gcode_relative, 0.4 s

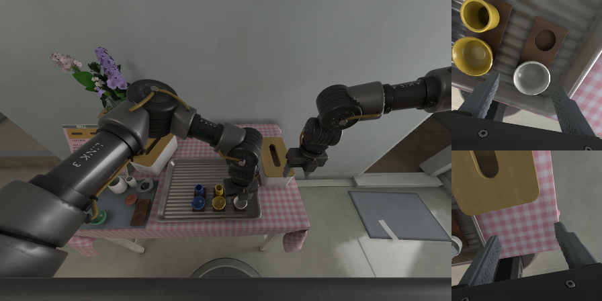R 451 -257 162, 0 0 -100, 4 -100 0, 68. L 395 -51 78, 1 0 -100, 18 -98 0, 68. Base. Head 0 50. Camera 127 -1 677, 64 0 -77, 0 -100 0

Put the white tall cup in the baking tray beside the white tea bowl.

T2 G91 G1 X14.2 Y69.9 Z23.0 A-0.1 B0.0 C11.7 S67.5
